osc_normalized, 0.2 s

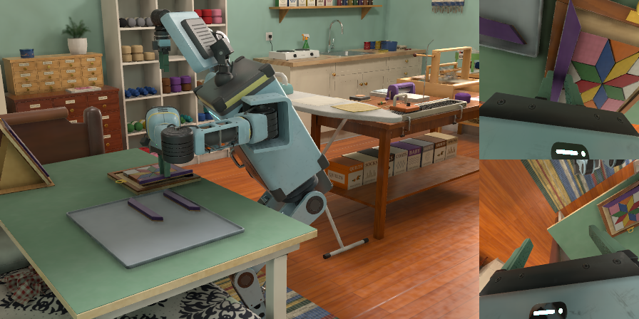R 293 -403 1196, 0 0 -100, 0 100 0, 110. L 383 69 874, 0 0 -100, 34 -94 0, 23. Base. Camera 646 1889 1455, -28 -92 -28, -96 29 -1

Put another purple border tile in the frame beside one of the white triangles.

[0.000, 0.000, 0.000, 0.000, 0.000, 0.000, -1.00, 0.001, -0.004, -0.032, 0.000, 0.000, 0.000, 0.63, 0.000, 0.000, 0.000]
